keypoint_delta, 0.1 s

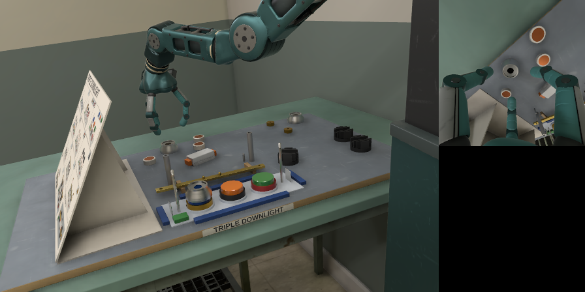R -183 304 998, 1 100 -1, 65 -2 -76, 75, tips 0 -46 152, 40 23 152, -39 23 152. Base. Camera 1219, -4 36 93, 99 11 0

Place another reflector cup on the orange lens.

R500516501493498504500500498t500500500i500500500m500500500 B500500500
